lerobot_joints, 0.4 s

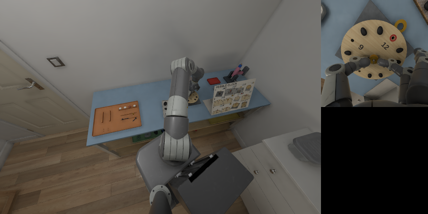R joints 39 70 -31 70 23 59 -20, 435 -555 62, 0 1 -100, 30 -96 -1, 16, tips 0 -23 158, 30 109 168, 0 17 161, -30 110 168. Torso joints 883. Base. Head -34 57. Camera -1 116 939, 46 -31 -83, -56 -83 0
{"j1.pos": 38.6, "j2.pos": 69.9, "j3.pos": -30.6, "j4.pos": 70.3, "j5.pos": 23.3, "j6.pos": 58.6, "j7.pos": -20.5, "grip.pos": 11, "thumb_x.pos": 0.0, "thumb_y.pos": -22.5, "thumb_z.pos": 157.8, "index_x.pos": 30.3, "index_y.pos": 109.3, "index_z.pos": 168.4, "middle_x.pos": 0.0, "middle_y.pos": 17.2, "middle_z.pos": 160.6, "ring_x.pos": -30.3, "ring_y.pos": 109.7, "ring_z.pos": 168.1, "t1.pos": 882.9, "forward.pos": 0.0, "left.pos": 0.0, "turn_left.pos": 0.0, "pan.pos": -33.9, "tilt.pos": 56.6}

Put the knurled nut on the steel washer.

{"j1.pos": 32.2, "j2.pos": 74.4, "j3.pos": -42.9, "j4.pos": 70.8, "j5.pos": 35.8, "j6.pos": 64.5, "j7.pos": 23.0, "grip.pos": 1, "thumb_x.pos": 0.0, "thumb_y.pos": -20.7, "thumb_z.pos": 156.9, "index_x.pos": 30.3, "index_y.pos": 109.2, "index_z.pos": 168.3, "middle_x.pos": 0.0, "middle_y.pos": 13.2, "middle_z.pos": 159.2, "ring_x.pos": -30.3, "ring_y.pos": 109.2, "ring_z.pos": 168.7, "t1.pos": 883.9, "forward.pos": 0.0, "left.pos": 0.0, "turn_left.pos": 0.0, "pan.pos": -33.8, "tilt.pos": 56.6}
